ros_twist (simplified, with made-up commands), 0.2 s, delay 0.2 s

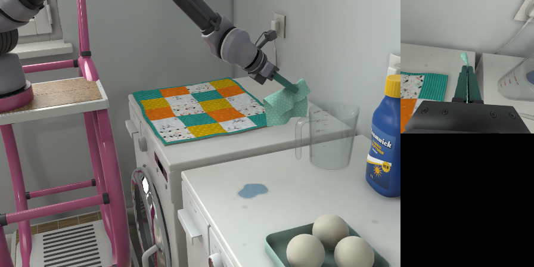R 449 691 993, -2 78 -62, 100 3 0, 2. Camera 1552 68 1442, -87 27 -42, 32 95 -4

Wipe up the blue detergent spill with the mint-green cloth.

twist: {linear: {x: 0.139, y: -0.190, z: -0.007}, angular: {x: -0.02, y: 0.01, z: -0.21}}
gripper: {position: 0.004}
